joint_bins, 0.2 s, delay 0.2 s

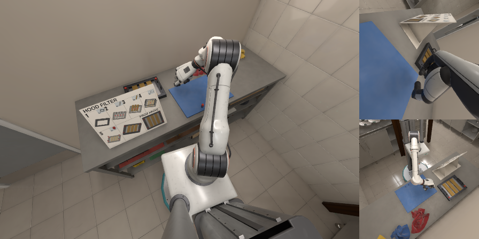R joints 23 44 81 -112 -81 49, 695 -104 946, 37 6 -93, -19 98 -2, 13, tips 25 43 155, 24 92 157, 9 62 105, -14 57 94, -30 55 84. Torso joints 591. Base. Camera 6 135 1640, 47 -15 -87, -31 -95 0

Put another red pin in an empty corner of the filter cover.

140 125 133 123 111 116 24 128 128 128 128 128 128 128 128 128 128 128 128 128 128 128 128 128 128 128
